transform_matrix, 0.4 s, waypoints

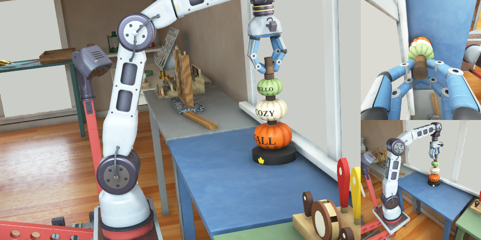R 765 -78 275, 0 0 -100, -100 -1 0, 20, tips 18 -18 147, 18 17 146, -18 5 142, -18 -5 142. Camera 315 -1431 512, 13 96 -25, 98 -16 -11
matrix: 0.008 -1.000 0.001 0.765 -1.000 -0.008 -0.001 -0.078 0.001 -0.001 -1.000 0.275; gripper: 0.020; thumb: 0.018 -0.018 0.147; index: 0.018 0.017 0.146; middle: -0.018 0.005 0.142; ring: -0.018 -0.005 0.142

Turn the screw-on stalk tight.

matrix: 0.096 -0.995 -0.007 0.763 -0.995 -0.096 0.008 -0.077 -0.008 0.006 -1.000 0.274; gripper: 0.008; thumb: 0.018 -0.019 0.147; index: 0.018 0.019 0.146; middle: -0.018 0.006 0.142; ring: -0.018 -0.006 0.142
